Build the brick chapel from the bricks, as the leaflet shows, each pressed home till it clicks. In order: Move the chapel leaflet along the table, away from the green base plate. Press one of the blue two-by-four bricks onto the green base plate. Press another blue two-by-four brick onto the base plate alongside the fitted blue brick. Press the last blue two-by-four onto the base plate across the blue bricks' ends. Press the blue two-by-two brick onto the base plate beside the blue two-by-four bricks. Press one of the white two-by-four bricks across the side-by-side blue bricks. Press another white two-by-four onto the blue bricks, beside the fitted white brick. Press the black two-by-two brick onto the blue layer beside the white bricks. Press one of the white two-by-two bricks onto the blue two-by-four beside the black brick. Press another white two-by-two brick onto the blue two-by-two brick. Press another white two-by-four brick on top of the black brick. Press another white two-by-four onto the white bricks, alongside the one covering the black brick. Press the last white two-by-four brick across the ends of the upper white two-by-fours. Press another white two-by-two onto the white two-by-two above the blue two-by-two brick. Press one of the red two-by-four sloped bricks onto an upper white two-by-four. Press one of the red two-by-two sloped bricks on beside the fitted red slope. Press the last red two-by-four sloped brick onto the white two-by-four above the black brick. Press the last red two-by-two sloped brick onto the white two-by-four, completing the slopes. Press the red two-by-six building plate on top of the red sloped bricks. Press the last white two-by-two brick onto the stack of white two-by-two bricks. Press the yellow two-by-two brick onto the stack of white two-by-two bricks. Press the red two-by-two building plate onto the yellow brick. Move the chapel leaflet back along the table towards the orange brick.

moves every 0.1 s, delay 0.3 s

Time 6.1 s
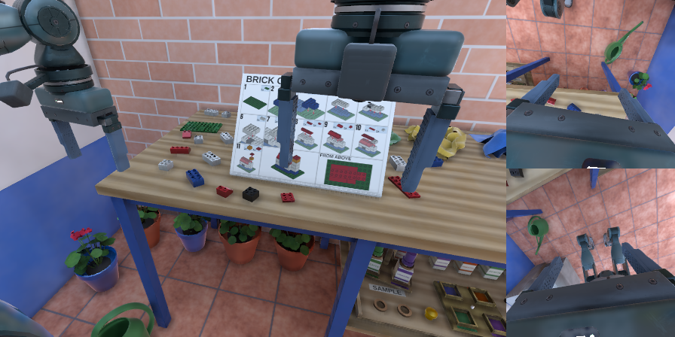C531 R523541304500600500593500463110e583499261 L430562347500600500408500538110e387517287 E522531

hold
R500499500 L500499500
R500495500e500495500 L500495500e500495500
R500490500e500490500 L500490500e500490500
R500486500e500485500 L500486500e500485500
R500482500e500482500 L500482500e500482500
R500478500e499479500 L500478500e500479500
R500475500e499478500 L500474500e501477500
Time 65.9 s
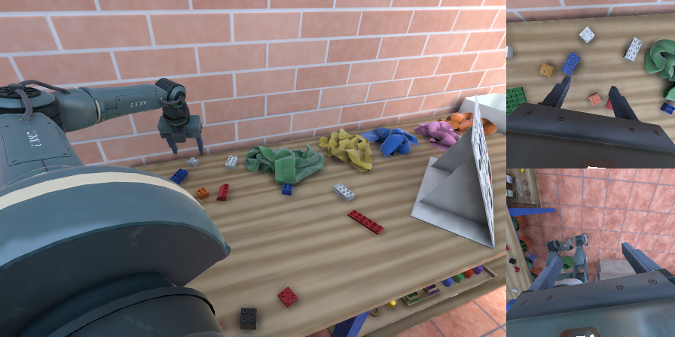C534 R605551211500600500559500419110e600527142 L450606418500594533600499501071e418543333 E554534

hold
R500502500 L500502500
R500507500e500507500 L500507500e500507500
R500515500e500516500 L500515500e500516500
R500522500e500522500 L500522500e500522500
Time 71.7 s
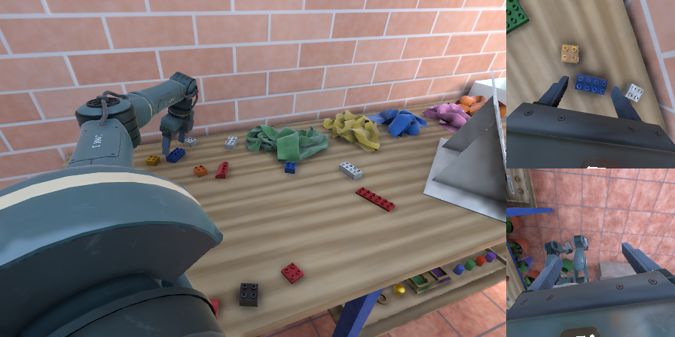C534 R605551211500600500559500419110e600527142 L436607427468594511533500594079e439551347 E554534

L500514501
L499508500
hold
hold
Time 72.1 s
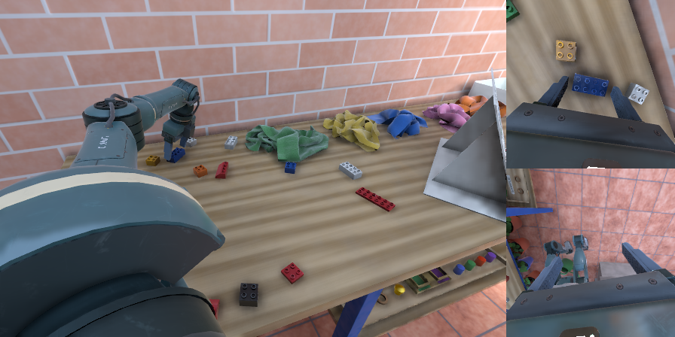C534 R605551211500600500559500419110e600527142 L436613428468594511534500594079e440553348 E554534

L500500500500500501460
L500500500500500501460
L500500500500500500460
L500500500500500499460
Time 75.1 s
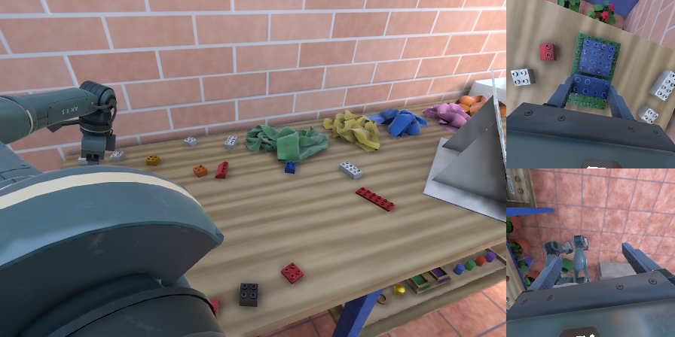C534 R605551211500600500559500419110e600527142 L393605384469594486461501592062e405542318 E554534

L495505501
L496509501
L499512501
L500512500
L499510500
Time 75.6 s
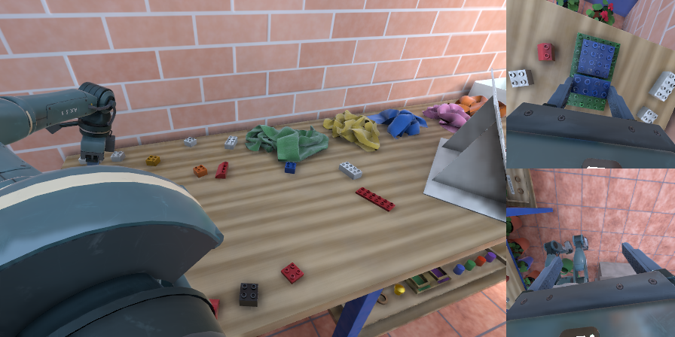C534 R605551211500600500559500419110e600527143 L392607384469594487461500592062e405542318 E554534

L499507500
L500504500
L500503500
L500504500
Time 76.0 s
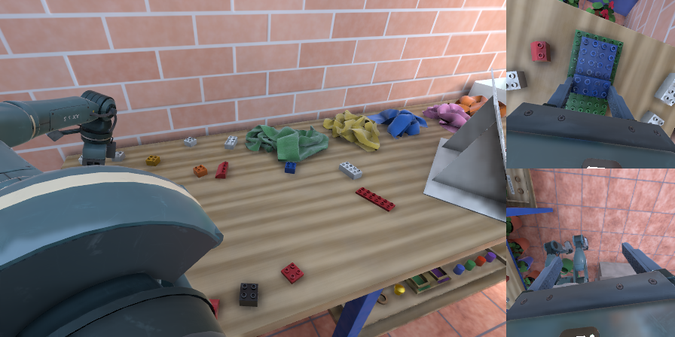C534 R605551211500600500559500419110e600527143 L391611384469594487461500592062e405543319 E554534

L500506500
L499509500
L499514500500500499500
L498516499
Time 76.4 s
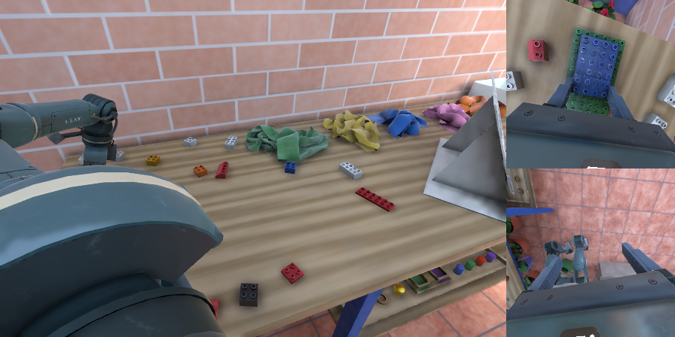C534 R605551211500600500559500419110e600527143 L391613385469594487461500592062e406543319 E554534

L498516499501500498500
L498515499
L499509500501500499500
L500503500501500500500
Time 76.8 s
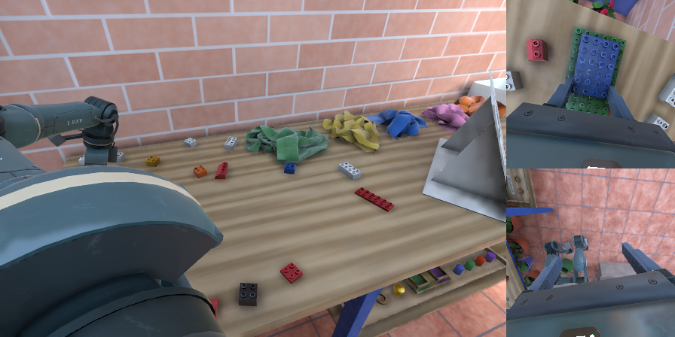C534 R605552211500600500559500419110e599527143 L391614385468594486461500592062e406543321 E554534

L500501500e497502496
hold
hold
hold
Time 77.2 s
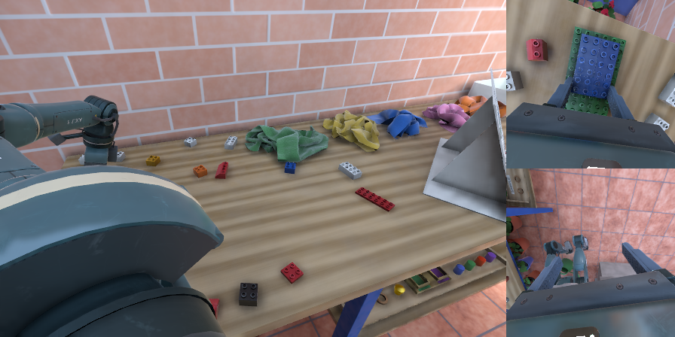C534 R605551211500600500559500419110e600527143 L391613385468594486461500592062e406543320 E554534

L500501500500500500510
L500501500500500500509
hold
hold
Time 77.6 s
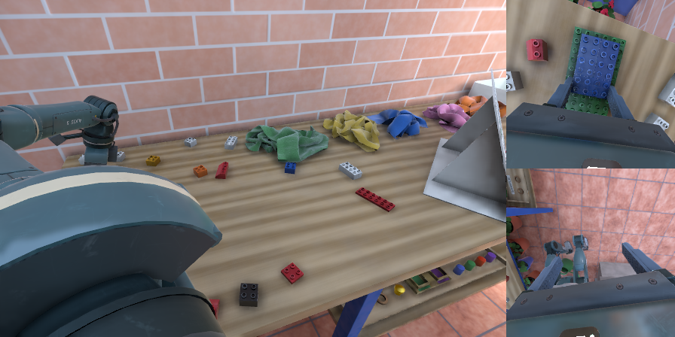C534 R605551211500600500559500419110e600527143 L391614385468594487461500592062e406544319 E554534

L500498500
L503486501501503499500
L508475502501506499475
L521479504500511499500
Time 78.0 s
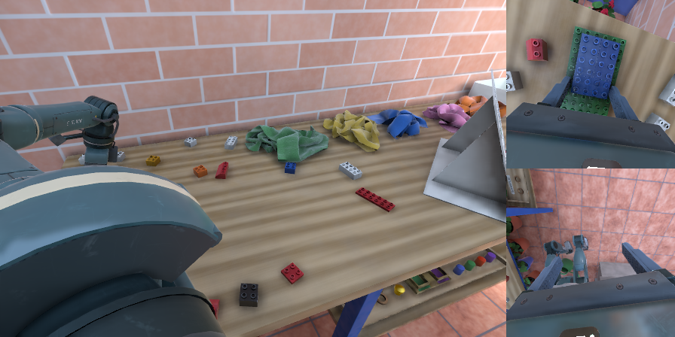C534 R605551211500600500559500419110e600527142 L391614384468594486461500592072e406544319 E554534

L535490507500516498500
L541497509500519497500e501503502
L541500509500519497500
L541501508500518497500
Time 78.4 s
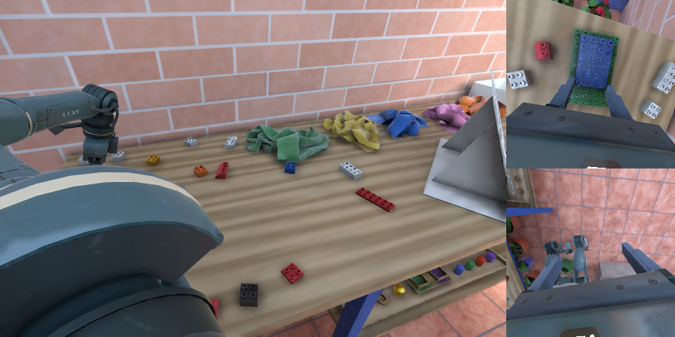C534 R605551211500600500559500419110e600527143 L396606386468594490470500595053e405541317 E554534

L542501508500518497500
L542500508500519496500
L541500508500519497500
L541500508499518497500e509506513
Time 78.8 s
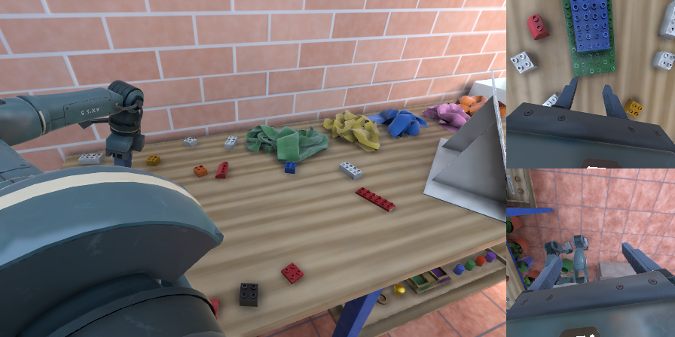C534 R605551211500600500559500419110e600527143 L416605389471596500501500600047e406542320 E554534

L541500508499518497500e510507514
L542500508499519497500e511505514
L542500507499519497500e513504516
L542501507499518497500e514505516
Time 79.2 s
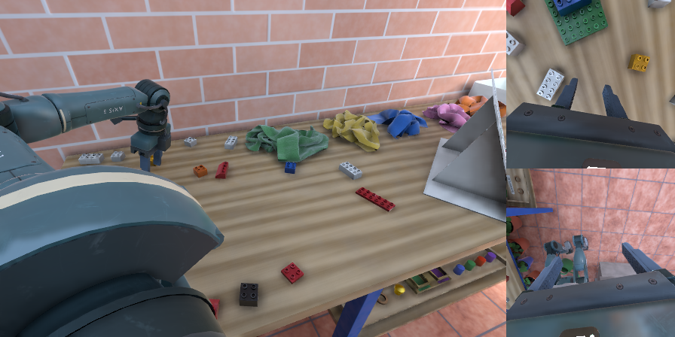C534 R605551211500600500559500419110e600527143 L434605393477597507529500596047e410544325 E554534

L541500508499518497500
L542500507498519497500
L542500507498519498500
L541500507498518498500
